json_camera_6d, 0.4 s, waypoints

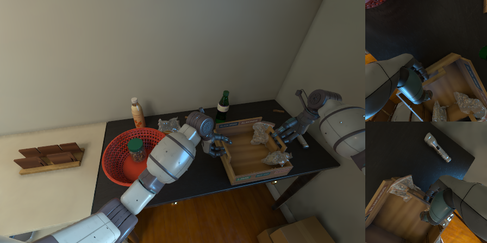R 479 77 843, -75 56 36, 64 47 61, 36, tips 21 30 153, 30 86 154, 6 86 154. L 211 121 824, 89 21 41, 43 -70 -57, 36, tips 21 -29 153, 30 -86 154, 6 -85 154. Base. Head 12 44. Camera 1528, 0 -72 -69
{"right": {"position": [0.479, 0.077, 0.843], "rotation": [-0.173, -0.688, 0.705, 0.639, 0.467, 0.611], "gripper": 0.036, "thumb": [0.021, 0.030, 0.153], "index": [0.030, 0.086, 0.154], "middle": [0.006, 0.086, 0.154]}, "left": {"position": [0.211, 0.121, 0.824], "rotation": [-0.169, -0.681, 0.712, 0.428, -0.701, -0.570], "gripper": 0.036, "thumb": [0.021, -0.029, 0.153], "index": [0.030, -0.086, 0.154], "middle": [0.006, -0.085, 0.154]}, "base": [0.000, 0.000, 0.000], "head": [0.211, 0.768]}

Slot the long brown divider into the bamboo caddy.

{"right": {"position": [0.479, 0.077, 0.842], "rotation": [-0.173, -0.688, 0.705, 0.639, 0.467, 0.612], "gripper": 0.026, "thumb": [0.021, 0.035, 0.153], "index": [0.030, 0.082, 0.154], "middle": [0.006, 0.081, 0.154]}, "left": {"position": [0.212, 0.121, 0.825], "rotation": [-0.170, -0.682, 0.712, 0.429, -0.702, -0.569], "gripper": 0.028, "thumb": [0.022, -0.033, 0.153], "index": [0.030, -0.083, 0.154], "middle": [0.006, -0.081, 0.154]}, "base": [0.000, 0.000, 0.000], "head": [0.208, 0.768]}
